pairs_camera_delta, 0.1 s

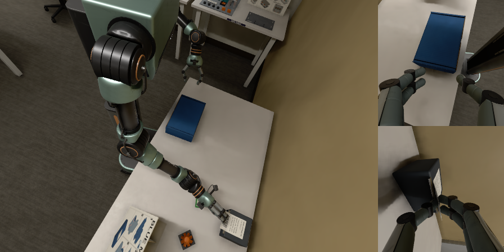R 156 416 789, 69 71 -12, 25 -38 -89, 0, tips 0 -14 147, 12 2 145, -12 4 145. L 18 -270 1056, -13 87 47, -99 -16 2, 59, tips 0 39 145, 12 -38 147, -12 -38 146. Base. Camera 1753, 14 -49 -86

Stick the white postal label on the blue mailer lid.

R: position x=+1 y=-16 z=-28 rotation rx=-0.6 ry=+0.6 rz=-0.3 thumb thumb_x=+0 thumb_y=+16 thumb_z=-7 index index_x=+0 index_y=-2 index_z=-1 middle middle_x=+0 middle_y=-4 middle_z=-2 | L: position x=-1 y=+0 z=+0 rotation rx=-0.1 ry=+0.1 rz=-0.1 grip=+1 thumb thumb_x=+0 thumb_y=+0 thumb_z=+0 index index_x=+0 index_y=+0 index_z=+0 middle middle_x=+0 middle_y=+0 middle_z=+0 | base forward=+0 left=+0 turn_left=+0.0
